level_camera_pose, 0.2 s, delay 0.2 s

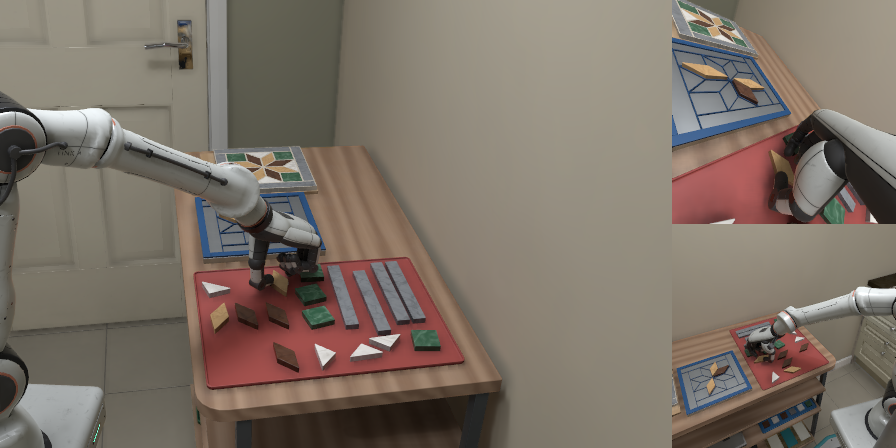R -55 878 1270, 0 100 0, 72 0 70, 17, tips 24 40 154, 24 94 157, 9 62 105, -14 57 93, -30 56 84. Base. Camera 891, 3 50 86, 100 -6 0
R486719568500600500572500570017t500500500i500500500m500500500r500500500l500500500 B500500500

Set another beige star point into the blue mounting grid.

R486721568500600500572500570017
